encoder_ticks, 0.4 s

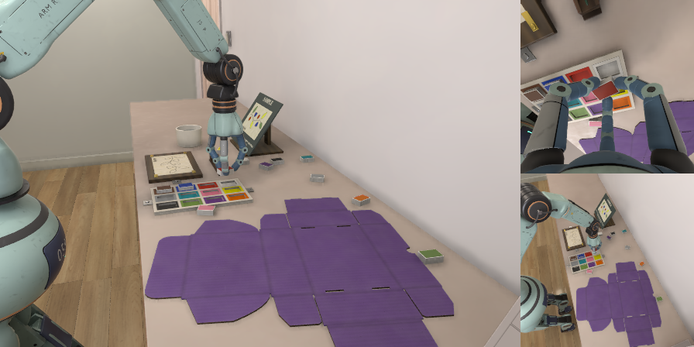R joints -23 34 101 -5 38 75, 451 204 59, 1 0 -100, 66 -75 0, 27, tips 0 -21 147, 18 11 147, -20 12 147. Torso joints 278. Base. Camera 242 -783 418, 27 90 -35, 96 -29 0
1782,2435,3198,1992,2475,2906,27,0,-21,147,18,11,147,-20,12,147,278,0,0,2048

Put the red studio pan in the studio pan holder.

1750,2413,3288,1979,2412,3084,12,0,-17,145,14,8,145,-16,9,145,278,0,0,2048
